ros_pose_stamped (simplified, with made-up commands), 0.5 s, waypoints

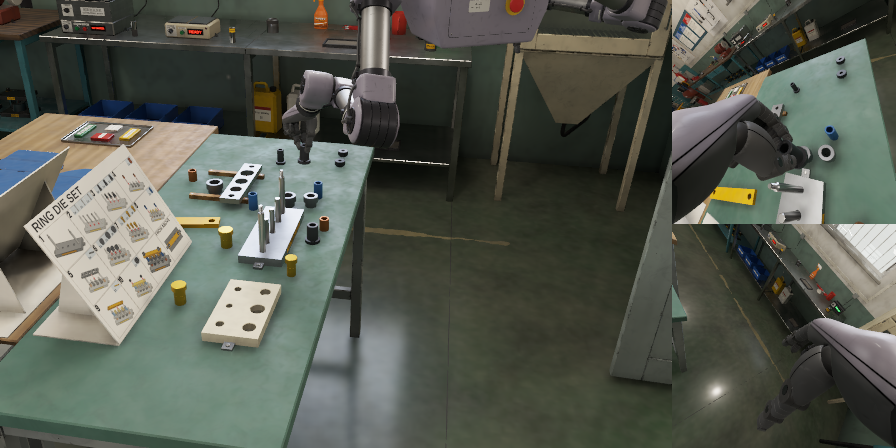R 449 -425 376, 0 0 -100, 100 0 0, 96, tips 15 -12 123, 26 105 124, 5 106 125, -16 106 122, -40 102 103. L 253 314 202, 0 -1 -100, -99 -10 0, 17, tips 14 -30 124, 22 -62 126, 5 -62 125, -12 -42 56, -28 -40 51. Base. Camera -1314 820 869, 82 -31 -48, -35 -94 2
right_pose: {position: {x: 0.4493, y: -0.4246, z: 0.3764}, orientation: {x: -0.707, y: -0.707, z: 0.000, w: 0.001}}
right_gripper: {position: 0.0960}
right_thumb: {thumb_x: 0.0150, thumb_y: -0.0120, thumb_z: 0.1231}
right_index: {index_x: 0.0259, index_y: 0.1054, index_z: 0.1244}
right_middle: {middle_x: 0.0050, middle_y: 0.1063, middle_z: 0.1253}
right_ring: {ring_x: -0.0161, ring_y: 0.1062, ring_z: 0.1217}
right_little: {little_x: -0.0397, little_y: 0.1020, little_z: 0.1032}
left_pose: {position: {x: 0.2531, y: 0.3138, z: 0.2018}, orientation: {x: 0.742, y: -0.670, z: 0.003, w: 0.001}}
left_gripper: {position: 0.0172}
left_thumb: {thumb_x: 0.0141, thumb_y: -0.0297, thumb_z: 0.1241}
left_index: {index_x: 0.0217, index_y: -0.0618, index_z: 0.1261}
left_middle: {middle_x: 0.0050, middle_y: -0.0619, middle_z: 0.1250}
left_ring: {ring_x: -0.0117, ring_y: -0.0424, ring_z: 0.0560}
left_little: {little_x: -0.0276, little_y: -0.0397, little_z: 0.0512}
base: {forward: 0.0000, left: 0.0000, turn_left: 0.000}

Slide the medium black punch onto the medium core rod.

right_pose: {position: {x: 0.4492, y: -0.4249, z: 0.3765}, orientation: {x: -0.707, y: -0.707, z: 0.000, w: 0.000}}
left_pose: {position: {x: 0.1882, y: 0.3865, z: 0.2074}, orientation: {x: 0.887, y: -0.462, z: 0.000, w: 0.001}}
left_gripper: {position: 0.0032}
left_thumb: {thumb_x: 0.0188, thumb_y: -0.0581, thumb_z: 0.1130}
left_index: {index_x: 0.0207, index_y: -0.0447, index_z: 0.1199}
left_middle: {middle_x: 0.0050, middle_y: -0.0489, middle_z: 0.1190}
left_ring: {ring_x: -0.0115, ring_y: -0.0417, ring_z: 0.0564}
left_little: {little_x: -0.0273, little_y: -0.0392, little_z: 0.0518}
base: {forward: -0.0001, left: 0.0000, turn_left: 0.000}
